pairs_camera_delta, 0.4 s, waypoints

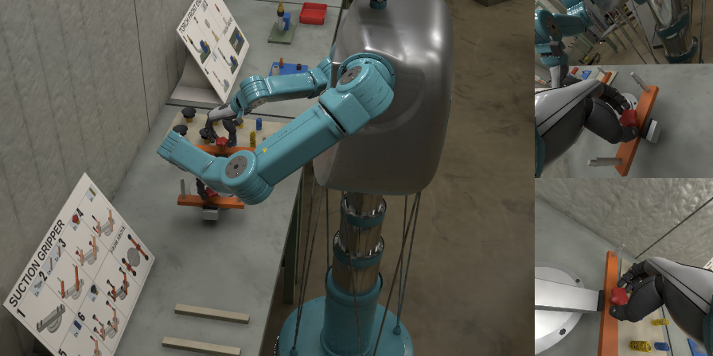R -133 -111 2082, -1 78 63, -85 -34 40, 37, tips 15 20 124, 25 73 125, 6 72 124. L -151 33 1903, -1 77 63, -61 50 -62, 37, tips 15 -21 124, 24 -73 126, 6 -73 125. Base. Camera 2167, 1 -78 -63

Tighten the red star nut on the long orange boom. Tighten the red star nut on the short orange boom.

R: position x=+0 y=+1 z=-1 rotation rx=+0.4 ry=-35.6 rz=-29.2 grip=+13 thumb thumb_x=+0 thumb_y=-6 thumb_z=+0 index index_x=-1 index_y=+7 index_z=+0 middle middle_x=+1 middle_y=+7 middle_z=+0 | L: position x=+0 y=+0 z=+0 rotation rx=+0.1 ry=-30.9 rz=-25.0 grip=+13 thumb thumb_x=+1 thumb_y=+6 thumb_z=+0 index index_x=+0 index_y=-6 index_z=+0 middle middle_x=+0 middle_y=-7 middle_z=+0 | base forward=+0 left=+0 turn_left=+0.0
